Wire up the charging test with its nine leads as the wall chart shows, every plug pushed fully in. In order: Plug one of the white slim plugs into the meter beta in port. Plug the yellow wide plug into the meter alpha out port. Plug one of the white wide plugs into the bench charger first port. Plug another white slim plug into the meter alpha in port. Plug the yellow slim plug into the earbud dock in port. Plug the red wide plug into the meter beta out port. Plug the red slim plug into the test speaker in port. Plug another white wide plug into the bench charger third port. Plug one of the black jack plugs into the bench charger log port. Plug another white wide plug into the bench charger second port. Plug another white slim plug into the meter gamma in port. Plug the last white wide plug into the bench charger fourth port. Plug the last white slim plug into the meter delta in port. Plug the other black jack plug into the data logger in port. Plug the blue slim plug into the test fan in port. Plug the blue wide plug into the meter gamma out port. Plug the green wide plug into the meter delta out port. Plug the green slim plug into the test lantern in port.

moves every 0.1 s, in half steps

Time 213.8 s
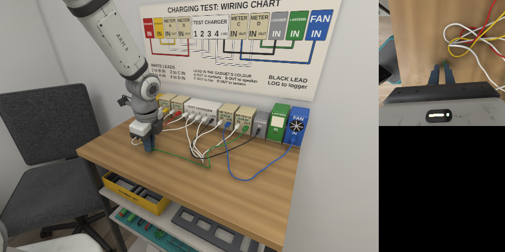C530 R462594377490598515541490591013e446462320

R505534511498500501487
R503530512
R503528512
hold
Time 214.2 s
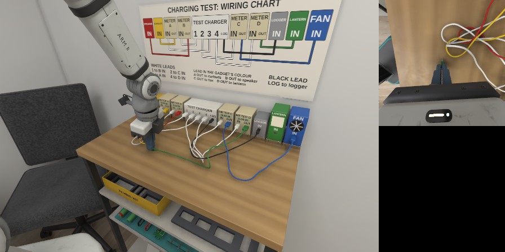C530 R463594379491598515541490591001e446462320

hold
hold
hold
hold
R497526499
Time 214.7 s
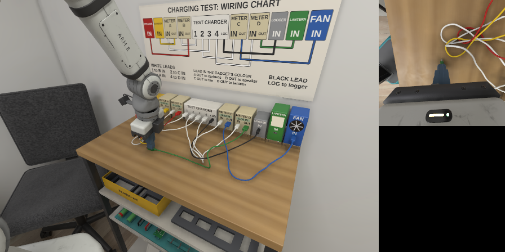C530 R463594379491598516541490591000e446462320

R497520499498500504530
R497510499
R497498499
R497488499
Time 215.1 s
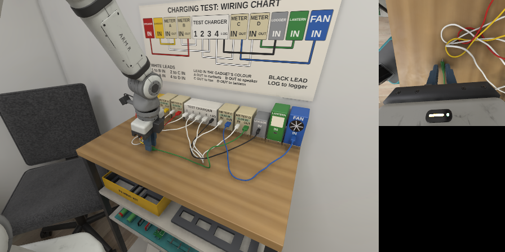C530 R463594379489598515541491591017e446462320

R500476500
R502478499
R500486500
R500494500
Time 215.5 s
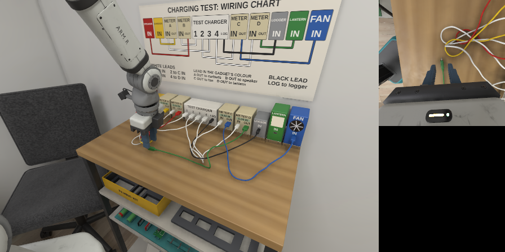C530 R462590379489598515541491591030e445460317

R500498500
hold
hold
R499500498502500496492
R499502498505500492500
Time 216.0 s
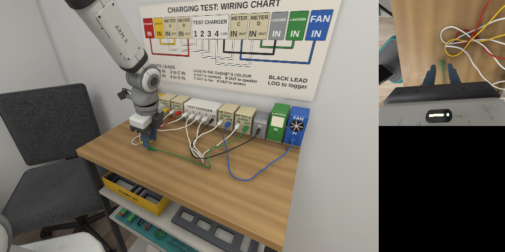C530 R462590379490598515541490591030e445460317

R497504495509500488500
R497506492512500485500
R497510492514500484500
R499514494510500486500
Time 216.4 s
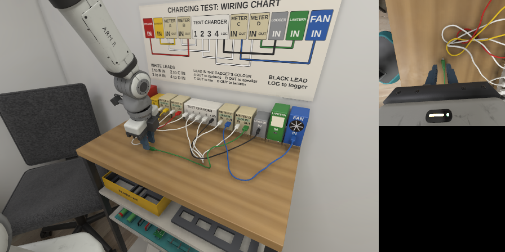C530 R462591378500597524539478589022e442458315

R498516497506500491500
R499514498
R500510500
R500506500
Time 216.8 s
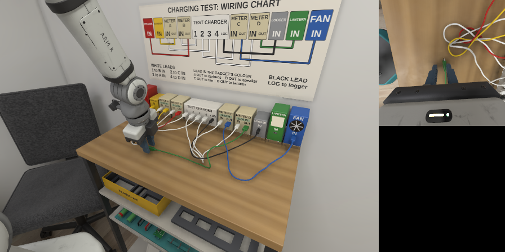C530 R462594377503597525539476589022e442459316

R500502500
hold
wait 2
R499502498
hold
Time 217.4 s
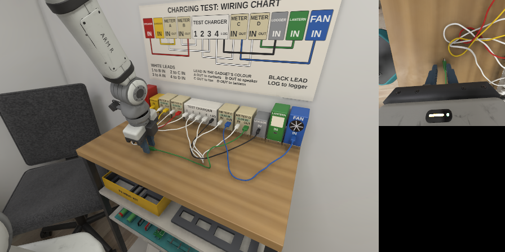C530 R462594377503597525538476589022e442459316

R499504498
hold
R500504500
hold
